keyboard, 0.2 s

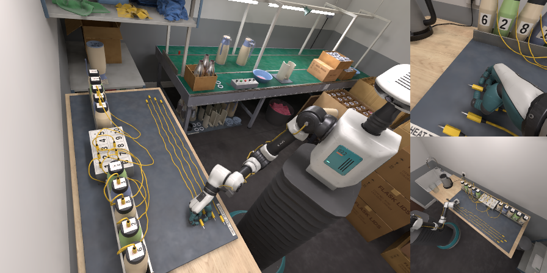R 167 860 369, 21 87 -44, -90 -1 -44, 9, tips 19 30 106, 18 64 107, 7 43 74, -10 41 66, -22 39 60. Base. Camera 870, 15 68 71, 98 -21 0

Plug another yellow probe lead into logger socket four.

> d1 f5 w1
